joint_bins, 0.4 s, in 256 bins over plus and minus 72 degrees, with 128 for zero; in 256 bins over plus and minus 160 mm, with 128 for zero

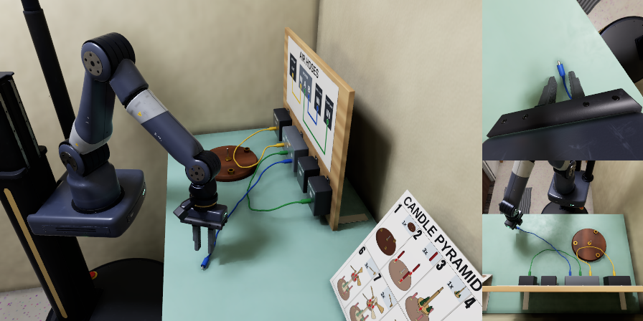R joints 24 37 93 -15 49 88, 446 -219 54, -5 -20 -98, -98 21 1, 26. Torso joints 448. Base. Camera 635 -925 776, -10 84 -54, 100 9 -4

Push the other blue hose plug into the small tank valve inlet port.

129 134 128 125 121 130 61 128 128 128 128
